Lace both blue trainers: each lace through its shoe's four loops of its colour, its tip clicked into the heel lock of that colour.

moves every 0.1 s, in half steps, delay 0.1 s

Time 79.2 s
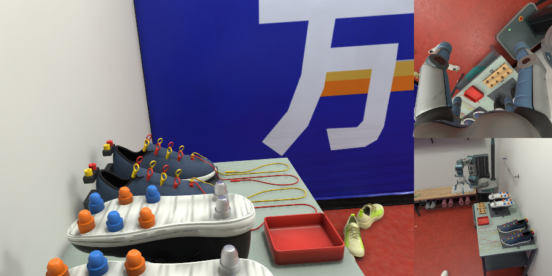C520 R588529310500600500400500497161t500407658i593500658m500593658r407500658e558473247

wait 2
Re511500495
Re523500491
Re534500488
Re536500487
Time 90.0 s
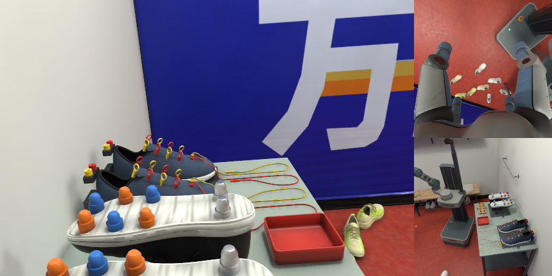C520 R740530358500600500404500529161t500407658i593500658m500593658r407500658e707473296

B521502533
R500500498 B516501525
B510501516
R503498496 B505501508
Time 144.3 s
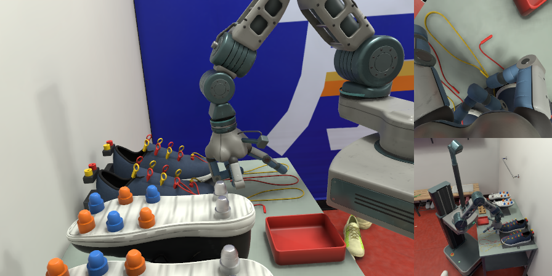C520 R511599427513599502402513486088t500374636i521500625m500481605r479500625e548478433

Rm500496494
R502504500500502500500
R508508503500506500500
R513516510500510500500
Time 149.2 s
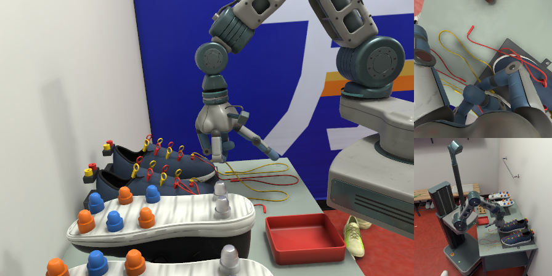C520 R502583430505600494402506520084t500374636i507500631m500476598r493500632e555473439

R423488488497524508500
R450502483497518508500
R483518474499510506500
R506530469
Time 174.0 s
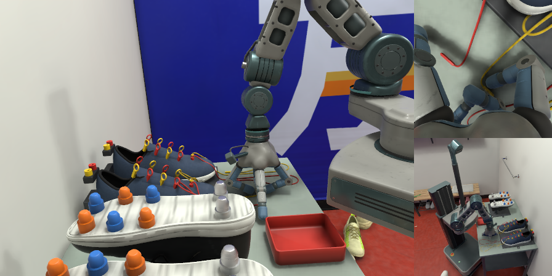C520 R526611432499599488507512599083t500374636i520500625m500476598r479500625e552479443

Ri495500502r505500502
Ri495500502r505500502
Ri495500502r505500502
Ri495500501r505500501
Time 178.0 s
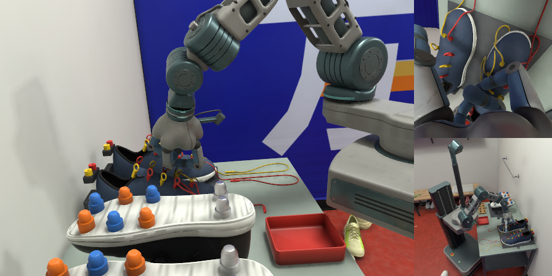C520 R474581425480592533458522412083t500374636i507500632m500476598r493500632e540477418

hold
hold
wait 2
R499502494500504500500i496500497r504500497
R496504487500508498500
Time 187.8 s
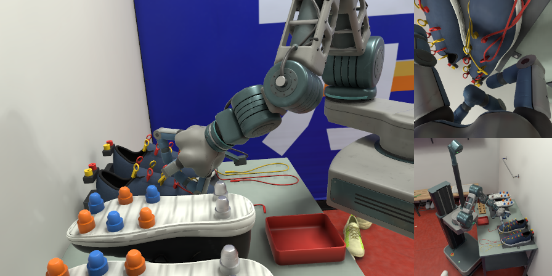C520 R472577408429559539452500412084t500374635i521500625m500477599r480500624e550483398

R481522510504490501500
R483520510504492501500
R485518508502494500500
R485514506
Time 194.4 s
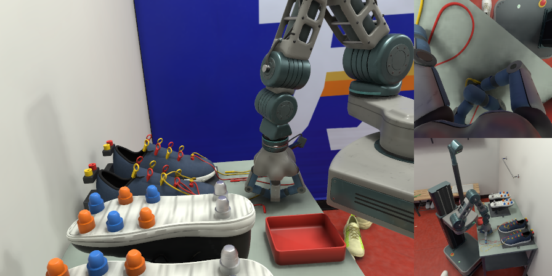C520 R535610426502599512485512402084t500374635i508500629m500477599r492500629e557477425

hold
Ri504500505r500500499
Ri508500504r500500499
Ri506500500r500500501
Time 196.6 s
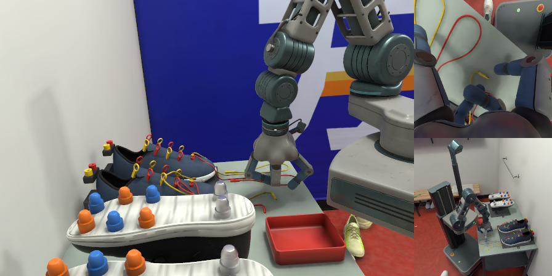C520 R535600428502599512488512401084t500374635i542500644m500477599r492500630e565471429

R500500500i500500503
Ri502500503
Rt500518514i487500489m500510510r489500496
Rt500559531i481500482m500534523
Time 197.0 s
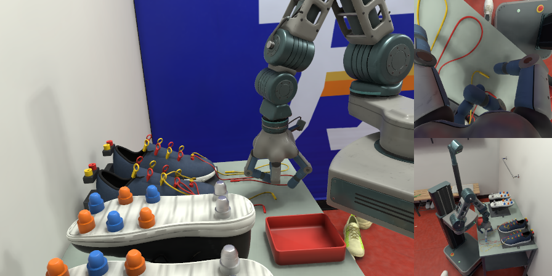C520 R535599428502599512489512401084t500374635i542500647m500477599r492500630e566471430

Rt500599527i483500483m500538523
Rt500597509m500530516r495500497
Rt500564495i496500495m500514505r497500498
Rt500528493i497500495m500506501
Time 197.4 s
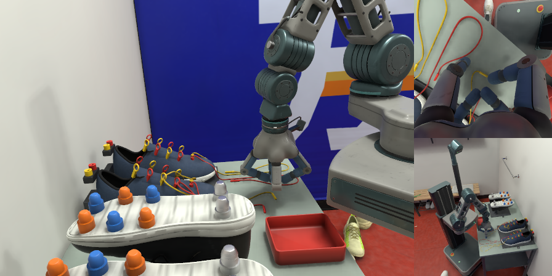C520 R535599428502599512489512401026t500466667i524500630m500511622r481500626e566471430

Rt500512496i497500495m500506501
Rt500509496
Ri499500498
Rt500492501m500495502
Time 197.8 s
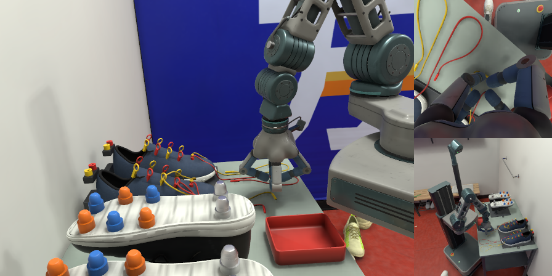C520 R535599428502599512489512401004t500496659i521500625m500519624r480500624e566471430

Rt500492501m500495502
Rt500492500m500495502
Rt500475508m500495502
Rt500473508m500495501
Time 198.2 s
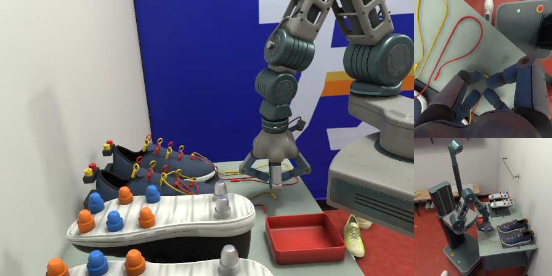C520 R535599428502599512489512401006t500491659i521500624m500515626r480500624e566471430

Rt500473507m500495501
Rt500472503m500494500
Rt500472501m500494499
Rt500472498m500493497
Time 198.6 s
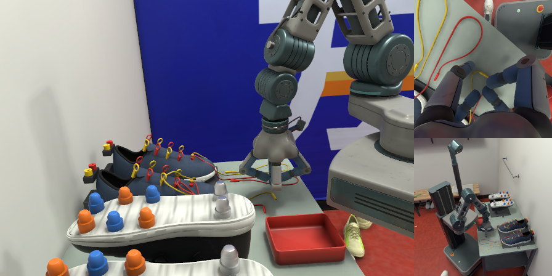C520 R535599428502599512489512401033t500457668i521500624m500510628r480500624e566471430

Rt500477496m500493496
Rt500480495m500493496
Rt500479494m500493495
Rt500479492m500493495
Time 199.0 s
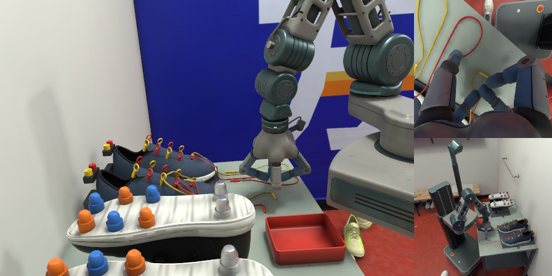C520 R535599428502599512489512401058t500425665i521500624m500502624r480500624e566471430

Rt500489495m500494500
Rt500490494m500494495
Rt500482490m500494494
Rt500479488m500494492
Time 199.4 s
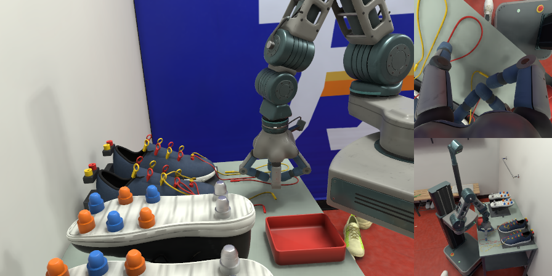C520 R535599428502599512489512401069t500406658i521500624m500494621r480500624e566471430

Rt500481487m500494493
Rt500487490m500494494
Rt500489490m500495494
Rt500492493m500495494
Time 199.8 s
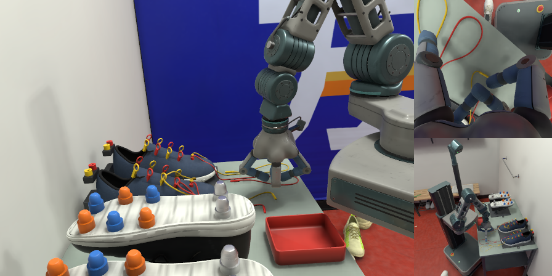C520 R535599428502599512489512401086t500382643i521500624m500487612r480500624e566471430

Rm500495494
Rt500498498m500495494
Rm500495493
Rm500495493
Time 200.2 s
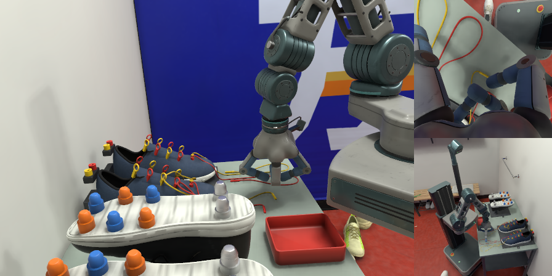C520 R535599428502599512489512401088t500374636i521500624m500481605r480500624e566471430

Rm500497495
R500500500500498500500
R499506506500492500500
R499512510500482500500
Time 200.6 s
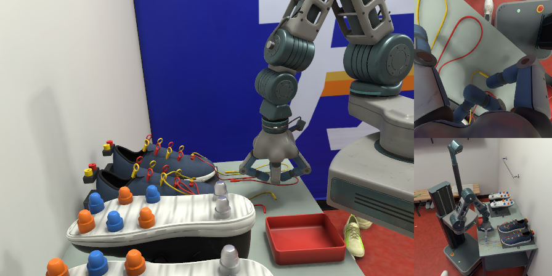C520 R535599428502599512489512401084t500374636i521500624m500477599r480500624e566471430

R500522516500474500500
R500530518500470500500
R498534516500476500500
R499534508500486502500
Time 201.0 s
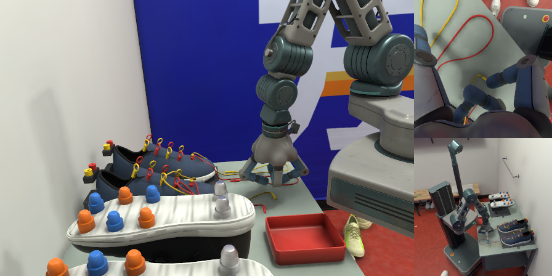C520 R535604431500599512506512401084t500374636i521500624m500477599r480500624e562473430

R500528502
R502522502502498500500
R500514502
R500508500
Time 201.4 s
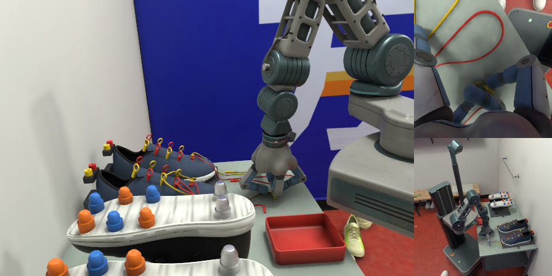C520 R535610432499599512513512402084t500374636i521500624m500477599r480500624e557477429

hold
hold
hold
R500500500i495500502r505500502
hold
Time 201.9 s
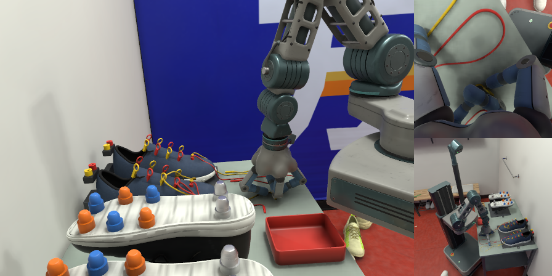C520 R535611432499599512513512402084t500374636i521500624m500477599r480500624e556478428

Ri495500502r505500502
Ri495500502r505500502
Ri495500502r505500502
Ri495500501r505500501
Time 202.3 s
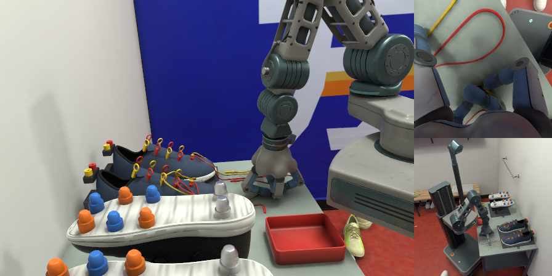C520 R535611432499599512513512402084t500374636i514500627m500477599r486500627e556478428

Ri495500501r505500501
Ri495500501r505500501
Ri495500501r505500501
Ri495500501r505500501
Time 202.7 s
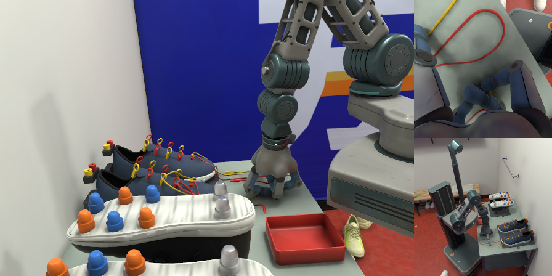C520 R535611432499599512513512402084t500374636i508500628m500477599r492500628e556477428

Ri494500500r506500500
R500504500i494500499r506500498
R500504500500502500500
R500498500500512498500
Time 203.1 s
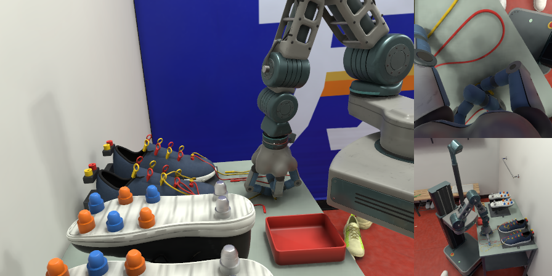C520 R535610432498599512513512402084t500374636i507500630m500477599r493500630e557477428

R498490500501526496500
R492472497501548494500
R481454489501568492500e513484512
R458446478501578490500e501490510
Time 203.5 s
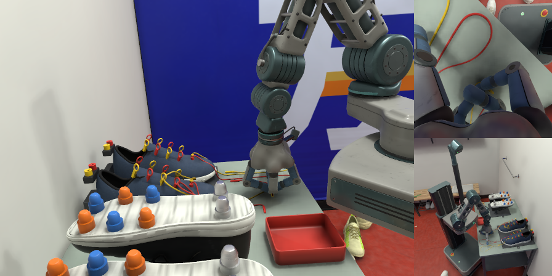C520 R534606431505599512487513402084t500374636i507500632m500477598r493500632e557476429

R434444467499582490500e481498510
R415442459497584490500i494500495r506500494e464504509
R407442453495584489500e453510508
R405442453493584489500e450514512
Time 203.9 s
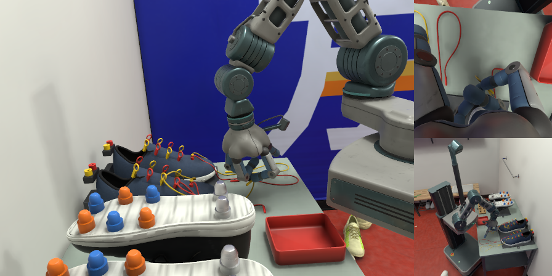C520 R520594423517598505434515427084t500374636i507500632m500477598r493500632e555475431

R404444451493584491500
R403444453491584493500
R403446455489584494500
R403450459488586496500
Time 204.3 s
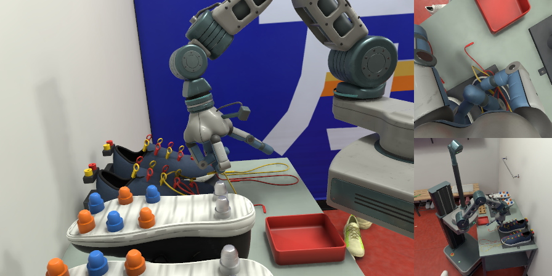C520 R500582413521597488404518478084t500374636i507500632m500477598r493500632e544477433

R405452459488586498500
R405452457488584500500
R406456461488584502500
R411470470487586504500
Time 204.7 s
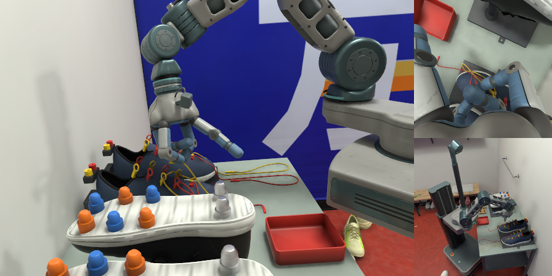C520 R479571403509595471409520537084t500374636i507500632m500477598r493500632e536478434

R419488483489584505500
R439510502491572505500
R461528517493558507500
R490532529495538505500
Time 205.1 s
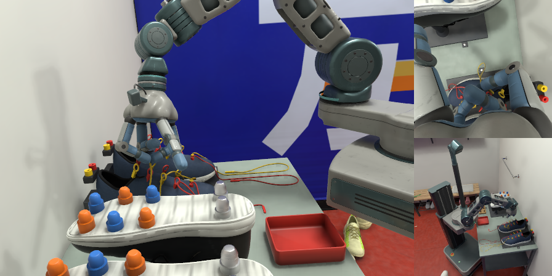C520 R464570401488593465443522579084t500374636i507500632m500477598r493500632e533477433

R511530536497518504500
R519526537
R520522533
R517516524
